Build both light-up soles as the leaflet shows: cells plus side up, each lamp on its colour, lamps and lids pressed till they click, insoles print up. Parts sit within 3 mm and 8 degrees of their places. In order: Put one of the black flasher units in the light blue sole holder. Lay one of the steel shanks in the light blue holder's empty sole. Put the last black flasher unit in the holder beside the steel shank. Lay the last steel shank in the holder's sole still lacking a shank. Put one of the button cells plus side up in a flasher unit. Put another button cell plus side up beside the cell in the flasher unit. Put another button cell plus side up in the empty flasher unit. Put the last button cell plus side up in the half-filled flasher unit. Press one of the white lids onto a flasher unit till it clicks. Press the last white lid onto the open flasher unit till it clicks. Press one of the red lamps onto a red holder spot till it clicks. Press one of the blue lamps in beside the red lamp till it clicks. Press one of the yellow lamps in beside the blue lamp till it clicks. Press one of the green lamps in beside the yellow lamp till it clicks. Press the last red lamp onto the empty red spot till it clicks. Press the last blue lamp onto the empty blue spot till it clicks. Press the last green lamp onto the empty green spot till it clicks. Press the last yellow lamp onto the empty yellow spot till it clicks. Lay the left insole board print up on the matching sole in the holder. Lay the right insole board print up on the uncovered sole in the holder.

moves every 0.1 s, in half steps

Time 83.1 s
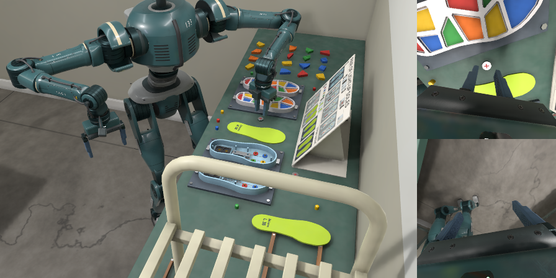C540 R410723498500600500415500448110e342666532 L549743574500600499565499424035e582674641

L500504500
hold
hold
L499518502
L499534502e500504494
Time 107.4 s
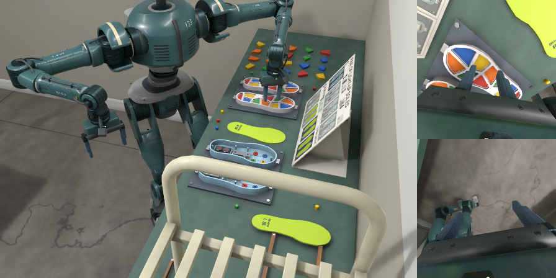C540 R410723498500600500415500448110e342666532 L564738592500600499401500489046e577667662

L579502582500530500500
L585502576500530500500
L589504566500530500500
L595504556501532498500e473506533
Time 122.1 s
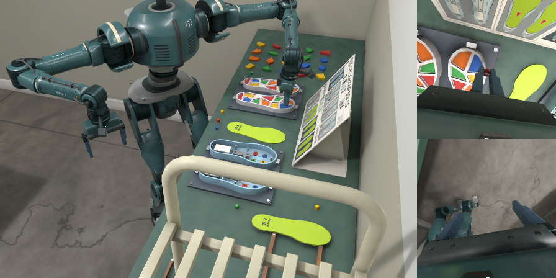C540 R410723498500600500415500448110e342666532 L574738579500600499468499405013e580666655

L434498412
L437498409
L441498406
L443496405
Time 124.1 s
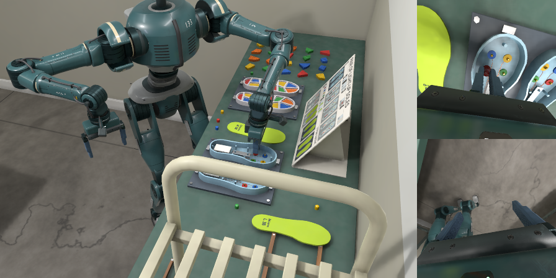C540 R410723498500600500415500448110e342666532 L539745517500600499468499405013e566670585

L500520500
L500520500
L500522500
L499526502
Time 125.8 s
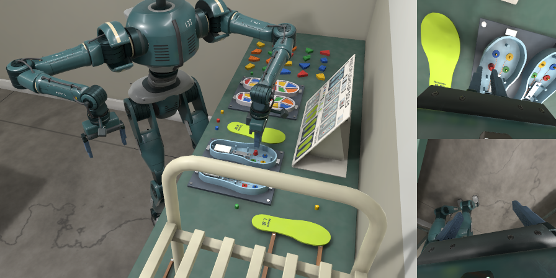C540 R409723498500600500415500448110e342666532 L541738523500600498467499406020e568667589

L550480591499504497500
L552494596499504497500
L552502598499504496500
L552504598499506496500
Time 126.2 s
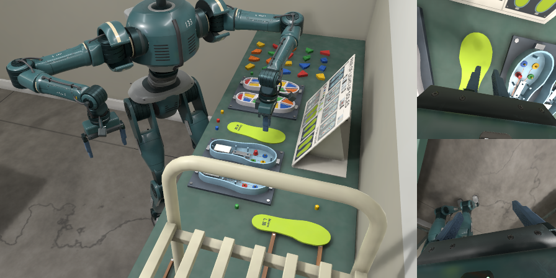C540 R409723498500600500415500448110e342666532 L552736543503600497464498407026e579664609

L552504598e525494601
L552504598501504498500
L552502598499504496500
L552504598499504496500
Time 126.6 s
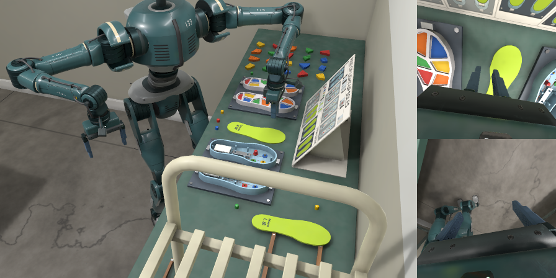C540 R410723498500600500415500448110e342666532 L562737564506600496461498408026e583664632

L554502596499504496500
L557504595501504498500
L559504594501504498500
L564504592499504496500
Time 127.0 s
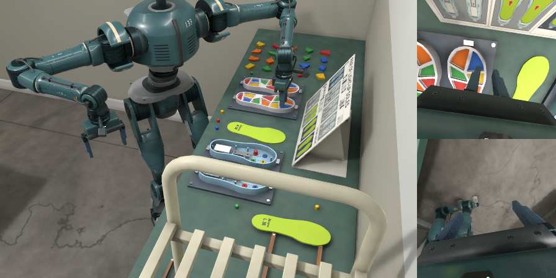C540 R410723498500600500415500448110e342666532 L575738584508600495458498409026e579666657

L568502589499506496500
L568502587499506497500
L571504586499504497500
L572504582499504496500e454512566
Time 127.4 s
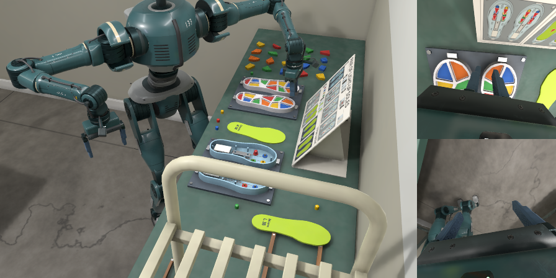C540 R409723498500600500415500448110e342666532 L589738602510599493455498411026e570667676

L577504579499504496500e462514552
L581502576499504497500e465514543
L582502573499504497500
L583502571499504496500
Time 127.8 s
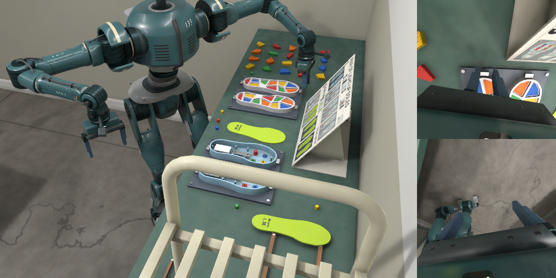C540 R410723498500600500415500448110e342666532 L606739618512599492452498412026e562670686

L585504570499504496500
L589502566498506495500
L589502566
L589502566499504496500e508506490
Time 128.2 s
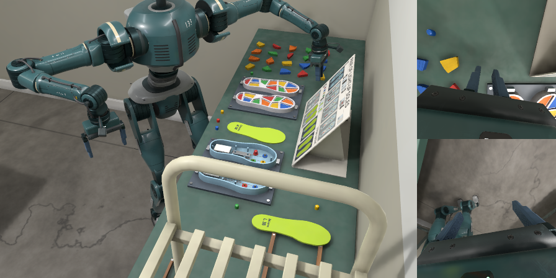C540 R409723498500600500415500448110e342666532 L625739633514599490449499414026e561669687

L589502566498504495500
L589502566498506495500
L589504566499506496500
L585506563499504496500
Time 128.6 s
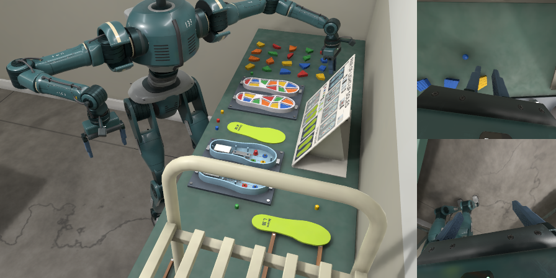C540 R409723498500600500415500448110e342666532 L643740647516598488446499416026e565669682

L574518555499504497500
L558526545499504497500
L533520525501502496500
hold
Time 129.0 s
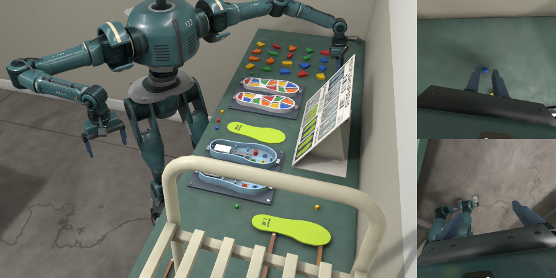C540 R410723498500600500415500448110e342666532 L653744655518598487444499417026e572668672

L502500501
hold
hold
L498518499
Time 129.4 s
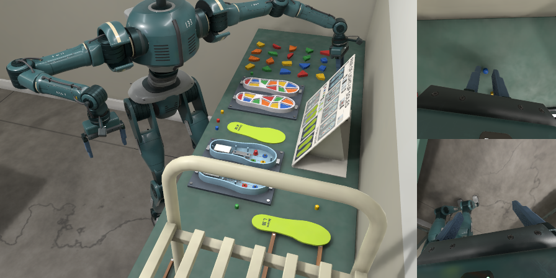C540 R410723498500600500415500448110e342666532 L653744655518598487444499417026e573668672

L497534501
L500538500
L501530498
L500516500
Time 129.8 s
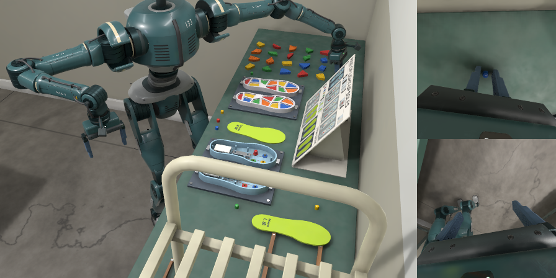C540 R410723498500600500415500448110e342666532 L653752655518598487444499417026e574669668

hold
hold
L500500500498500499474
hold
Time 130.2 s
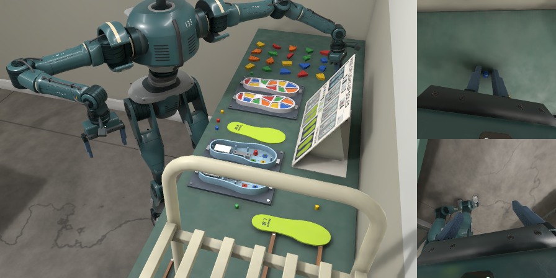C540 R410723498500600500415500448110e342666532 L653752655518597487444499417020e574669668

L500500500500500500500
hold
hold
hold
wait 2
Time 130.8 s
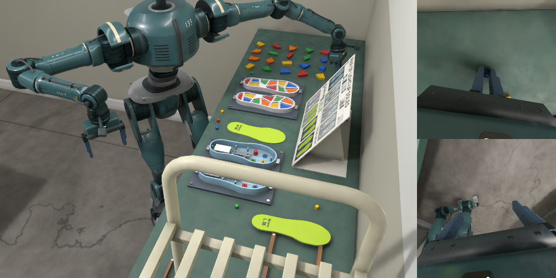C540 R409723498500600500415500448110e342666532 L653752655518598487444499417013e574669668

L490468492
L477440481499502502500
L452440461499504502500
L430460442
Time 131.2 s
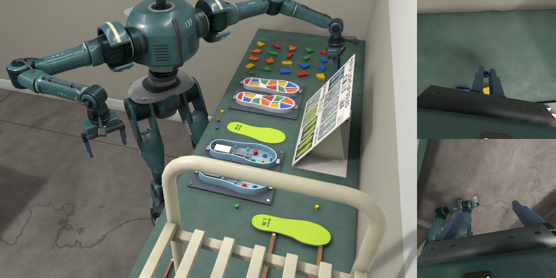C540 R409723498500600500415500448110e342666532 L646741649517598486443499418013e569669677

L417478429500504500500
L414490426500506500500
L412498425499506502500
L410498425499506502500
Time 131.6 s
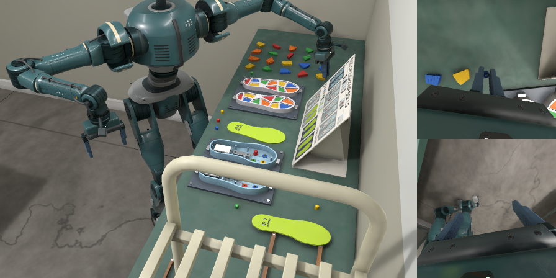C540 R409723498500600500415500448110e342666532 L628739633517597486440499420013e562669686

L409498424
L410498425499504502500
L413498423499506502500e504502495
L414496422499506502500e511504487
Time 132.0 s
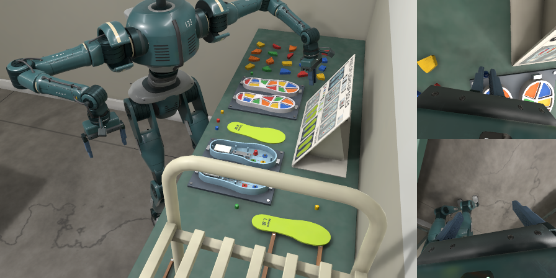C540 R410723498500600500415500448110e342666532 L610738617517598485437499422013e561668687

L417496418500506500500e522498476
L420496417e528498465
L421498414499504502500
L426496411499504502500
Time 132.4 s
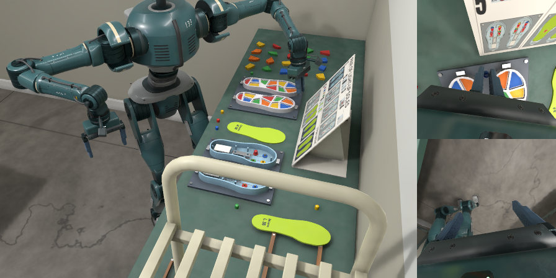C540 R410723498500600500415500448110e342666532 L593737599516598485435499424013e567668681

L429496408500506500500
L432496407500506500500
L437496405
L440496403499504502500
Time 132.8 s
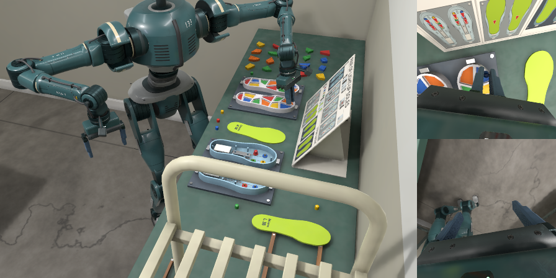C540 R409723498500600500415500448110e342666532 L579736579516598485432499426013e577667663

L443496400500506500500e534492389
L445496399e527492384
L449494396498504499500e515490384
L451496397497504501500
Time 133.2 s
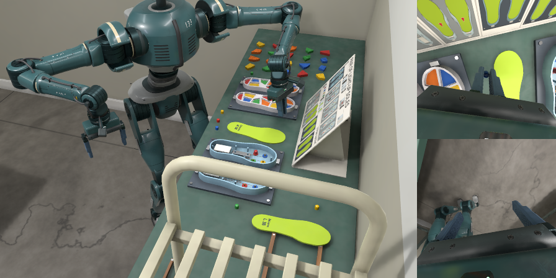C540 R409723498500600500415500448110e342666532 L568735558515598484430499429013e582666639

L453496395499506502500
L454496394500506500500
L453494395
L453496395498504499500e469496393
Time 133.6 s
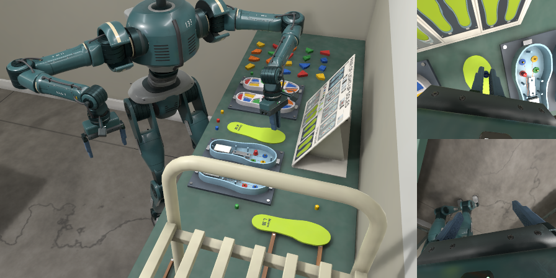C540 R410723498500600500415500448110e342666532 L558734535514598484428499431013e580666614

L453496395498506499500
L454498398498506499500
L460514413499504502500
L471530434500504500500
